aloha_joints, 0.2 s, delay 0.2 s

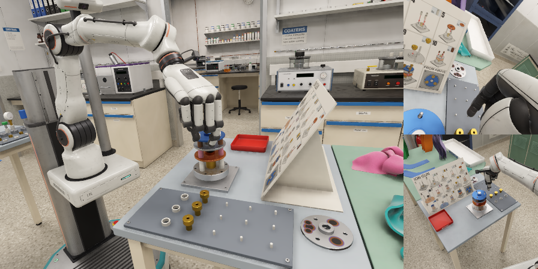R joints -11 5 94 -30 55 13, 666 100 165, -1 1 -100, 99 -15 -1, 21, tips 21 37 177, 22 97 178, 9 62 105, -14 57 94, -30 55 85. Torso joints 378. Base. Camera 1050 -327 373, -64 70 -33, 75 65 -7
[-0.200, 0.094, 1.645, -0.527, 0.953, 0.225, 0.16, 0.021, 0.037, 0.177, 0.022, 0.097, 0.178, 0.009, 0.062, 0.105, -0.014, 0.057, 0.094, -0.030, 0.055, 0.085, 0.378, 0.000, 0.000, 0.000]

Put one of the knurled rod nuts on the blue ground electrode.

[-0.119, 0.174, 1.763, -0.452, 0.688, 0.263, 0.15, 0.021, 0.036, 0.177, 0.021, 0.097, 0.178, 0.009, 0.062, 0.105, -0.014, 0.057, 0.094, -0.030, 0.055, 0.085, 0.378, 0.000, 0.000, 0.000]
